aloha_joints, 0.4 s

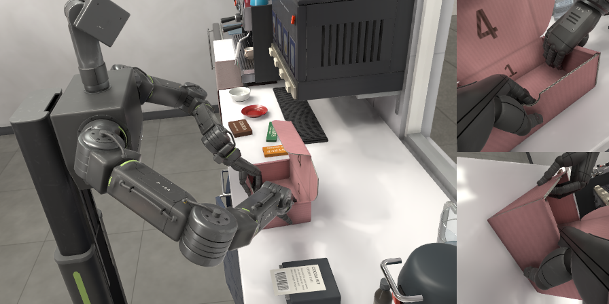R joints 69 46 -97 100 79 -29 -48, 515 -93 903, 41 1 -91, -5 100 -1, 3, tips 11 35 102, 16 50 104, 4 51 104, -10 51 102, -23 51 91. L joints 52 42 -84 125 20 -64 90, 425 26 924, -3 -34 -94, -99 12 -1, 0, tips 13 -35 103, 18 -45 104, 6 -44 105, -12 -42 103, -24 -42 92. Torso joints 798. Base. Camera 315 -1042 1725, 4 86 -51, 99 -10 -8
[0.904, 0.731, -1.474, 2.173, 0.353, -1.118, 1.571, 0.00, 0.013, -0.035, 0.103, 0.018, -0.045, 0.104, 0.006, -0.044, 0.105, -0.012, -0.042, 0.103, -0.024, -0.042, 0.092, 1.205, 0.799, -1.685, 1.747, 1.372, -0.506, -0.840, 0.04, 0.011, 0.035, 0.102, 0.016, 0.050, 0.104, 0.004, 0.051, 0.104, -0.010, 0.051, 0.102, -0.023, 0.051, 0.091, 0.798, 0.000, 0.000, 0.000]

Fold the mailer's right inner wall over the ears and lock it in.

[0.909, 0.729, -1.472, 2.165, 0.365, -1.114, 1.567, 0.00, 0.013, -0.034, 0.103, 0.017, -0.046, 0.105, 0.006, -0.045, 0.104, -0.011, -0.042, 0.102, -0.024, -0.043, 0.092, 1.183, 0.792, -1.702, 1.713, 1.437, -0.431, -0.901, 0.00, 0.012, 0.034, 0.102, 0.015, 0.051, 0.104, 0.004, 0.052, 0.104, -0.010, 0.052, 0.102, -0.024, 0.051, 0.092, 0.797, 0.000, 0.000, 0.000]
